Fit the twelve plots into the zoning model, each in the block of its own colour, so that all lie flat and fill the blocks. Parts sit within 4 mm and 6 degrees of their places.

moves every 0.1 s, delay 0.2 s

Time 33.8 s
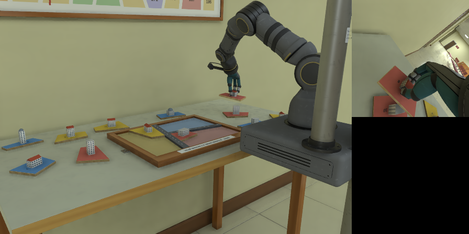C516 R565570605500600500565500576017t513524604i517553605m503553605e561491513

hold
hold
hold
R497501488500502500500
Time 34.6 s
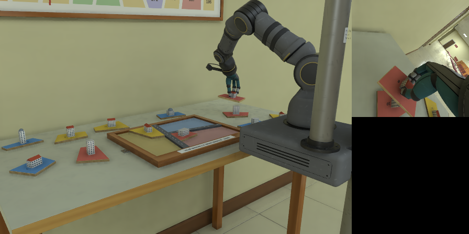C516 R563571599500600500567500574017t513524604i517553605m503553605e558489508

R483508434500509500500
R482508433499509500500
R483508433499509499500
R483508433499510499500
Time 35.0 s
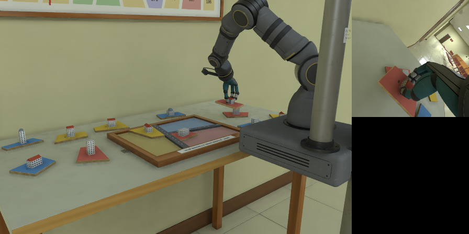C516 R557574577499600501574500567017t513524604i517553605m503553605e555485492

R483508433499510499500
R482508433499510500500
R482508433499509500500
R482509434499509500500
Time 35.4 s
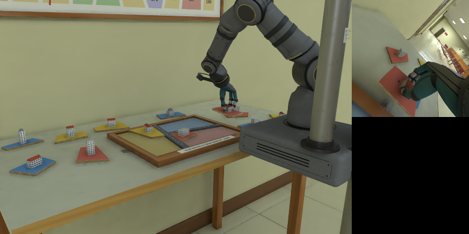C516 R551576554500600501581500558017t513524604i517553605m503553605e555483478

R483508437499509500500
R486507446499508500500
R489506458499506499500
R493507475499504500500
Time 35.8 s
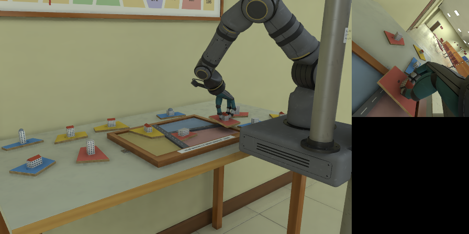C516 R545579533500600501587500550017t513524604i517553605m503553605e557482468

R497508488
R499507497
hold
hold
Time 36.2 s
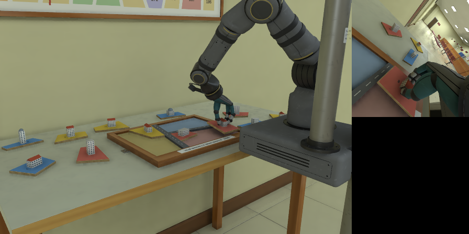C516 R543582526500600500588500547017t513524604i517553605m503553605e557483465

hold
R499501501496500498500
R498502502493500496500
R499505502493500496500
R500507502
